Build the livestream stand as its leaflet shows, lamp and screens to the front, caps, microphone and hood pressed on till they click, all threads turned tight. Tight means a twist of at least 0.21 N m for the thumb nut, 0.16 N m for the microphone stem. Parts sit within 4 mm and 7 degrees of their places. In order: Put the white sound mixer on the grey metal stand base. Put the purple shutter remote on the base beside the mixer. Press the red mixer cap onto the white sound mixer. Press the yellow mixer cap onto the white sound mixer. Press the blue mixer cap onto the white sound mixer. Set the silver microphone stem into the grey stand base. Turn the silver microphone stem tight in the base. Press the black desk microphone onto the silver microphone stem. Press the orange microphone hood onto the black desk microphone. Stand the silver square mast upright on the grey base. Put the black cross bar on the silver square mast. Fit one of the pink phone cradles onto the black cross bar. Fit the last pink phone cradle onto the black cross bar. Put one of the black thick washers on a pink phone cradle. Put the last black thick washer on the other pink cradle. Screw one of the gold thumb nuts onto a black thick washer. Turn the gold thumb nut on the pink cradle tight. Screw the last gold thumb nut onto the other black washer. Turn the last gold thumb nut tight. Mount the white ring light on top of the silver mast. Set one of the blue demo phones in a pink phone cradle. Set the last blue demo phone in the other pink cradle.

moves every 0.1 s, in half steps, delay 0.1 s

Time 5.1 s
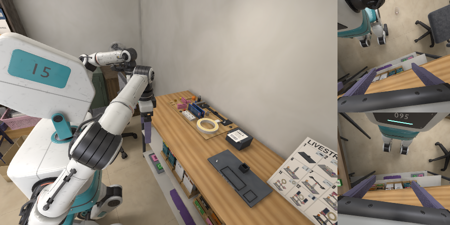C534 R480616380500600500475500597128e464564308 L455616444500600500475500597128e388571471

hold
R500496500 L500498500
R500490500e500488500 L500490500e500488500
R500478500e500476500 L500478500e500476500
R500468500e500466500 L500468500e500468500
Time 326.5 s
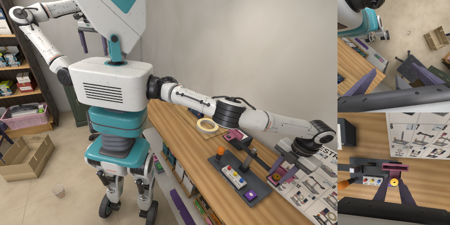C534 R623641342497600505549506413035e551565346 L389565504500600500402500521128e335519456

R498500499502404494500e494512493
R500500500502426496500
R500500500501454498500
R500500500500478500500
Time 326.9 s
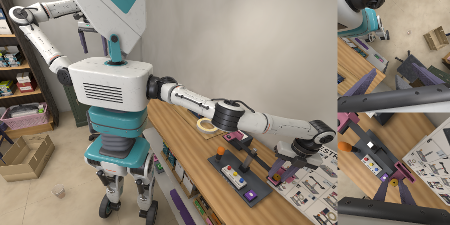C534 R623641342498600505593504464035e550567346 L389565504500600500402500521128e335519456

R500500500
hold
R500500500500500500487
hold
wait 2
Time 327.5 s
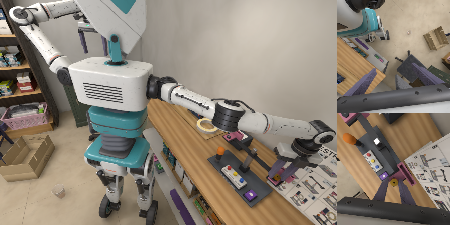C534 R623641342497600505597504474035e550567346 L389565504500600500402500521128e335519456

hold
hold
R500500500500504500500
R500500500500516500500
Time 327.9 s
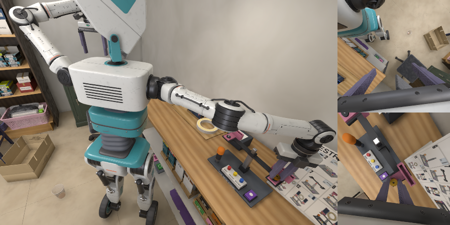C534 R623641342497600505596504474027e550567346 L389565504500600500402500521128e335519456

R500500500499534502500
R500502500498562504500
R502502501498588504500
R502500501498600504500e500496500
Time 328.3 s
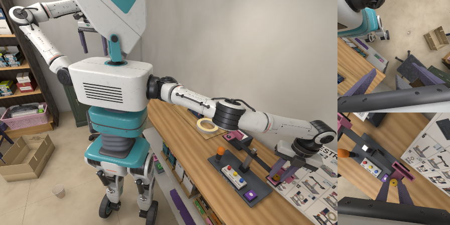C534 R623641342497600505580505441027e551566346 L389565504500600500402500521128e335519456

R500500500497602503500
R500500500497600503500
R500502500498600506500
R500502500498602506500
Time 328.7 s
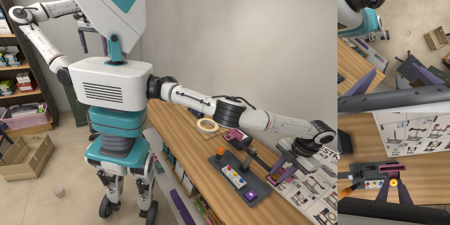C534 R623641342498600505515505401027e550564346 L389565504500600500402500521128e335519456

R502502501496602505500e497496501
R500500500497600503500
R499500502497600503500
R500502500498602506500
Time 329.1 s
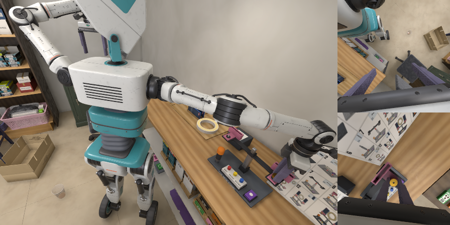C534 R623641342498600505441503419027e551562347 L389565504500600500402500521128e335519456

R502502501498602506500
R501502503498602506500
R499500502498602504500
R499500502498600504500e501490503
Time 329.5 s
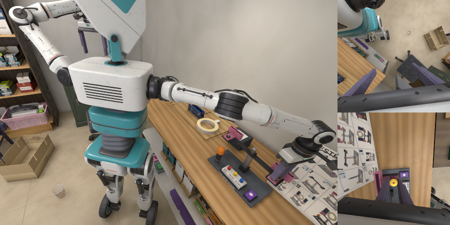C534 R623641342498600505401499484027e552559348 L389565504500600500402500521128e335519456

R500502500498600506500
R502502501498602506500
R502500501498602504500
R500500500497600503500
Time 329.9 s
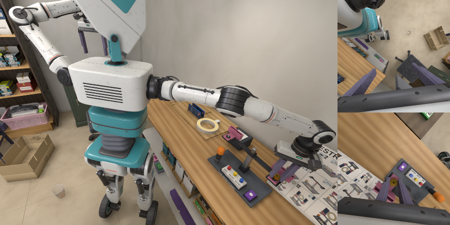C534 R623641342498600505419496558027e552556350 L389565504500600500402500521128e335519456

R500500500496596505500e505490509
R500502500498574504500
R500502500499546502500
R500502500500522500500
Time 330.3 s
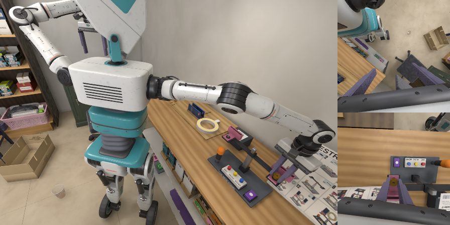C534 R623641342498600505469495595027e553554352 L389565504500600500402500521128e335519456

hold
hold
R501500498498500499510
R501500498498500499509
hold
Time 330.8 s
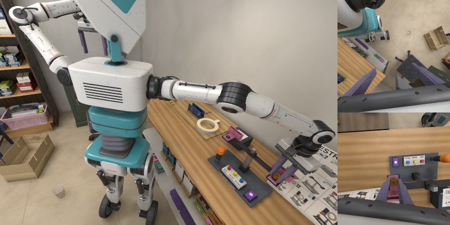C534 R623641342498600505475495597027e553553352 L389565504500600500402500521128e335519456

R500502500
hold
hold
R500500500500498500500
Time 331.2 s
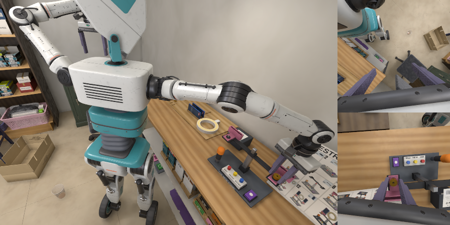C534 R623642342498600504474496597036e553553352 L389565504500600500402500521128e335519456

R500500500500486500500
R502500501500466500500
R502500501501436498500
R500500500502408496500
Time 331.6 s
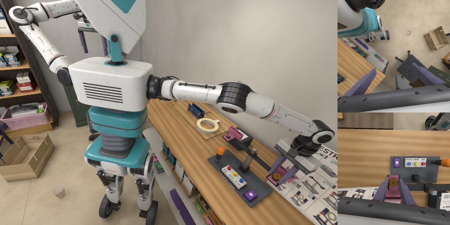C534 R623642342498600504462496593036e553553352 L389565504500600500402500521128e335519456

R498500499504398495500
R500500500504396495500e493520486
R500500500502396494500
R500500500502396496500
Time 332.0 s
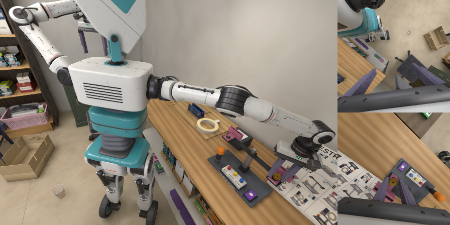C534 R623642342498600505409496542036e552557349 L389565504500600500402500521128e335519456

R500500500502396496500
R500500500502396494500e495516491
R500500500502396494500
R500500500502396494500
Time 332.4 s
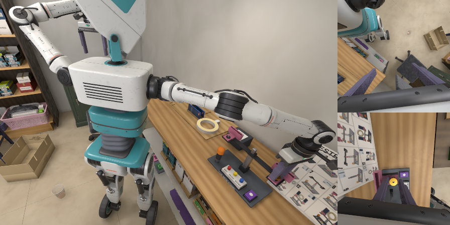C534 R623642342498600505407500464036e551560348 L389565504500600500402500521128e335519456

R500500500502396494500
R500500500502396494500
R500500500502396496500e502518496
R500500500502396496500
